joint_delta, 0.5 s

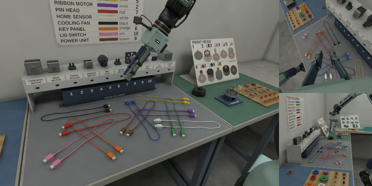R joints 26 28 -1 100 41 58 -111, 549 -91 1025, 27 48 -84, 86 -50 -1, 25. Torso joints 371. Base. Camera 86 258 1263, 66 -58 -49, -63 -77 6

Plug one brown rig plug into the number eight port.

R465615529403339578306500 B500500500
